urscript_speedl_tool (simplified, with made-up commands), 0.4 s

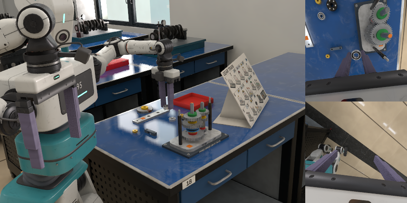R -220 333 675, 0 100 0, -34 0 -94, 128. L 29 557 1468, 0 100 0, 67 0 -74, 34. Base. Camera 731, -2 34 94, 100 6 0

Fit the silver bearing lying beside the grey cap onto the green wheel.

right: speedl(in_tool([0.000, 0.000, 0.000, 0.00, 0.00, 0.00]), a=5)
right: rq_move(0)
left: speedl(in_tool([0.078, 0.156, -0.119, 0.00, 0.00, 0.00]), a=5)
left: rq_move(211)
set_base([0.000, 0.000, 0.000])
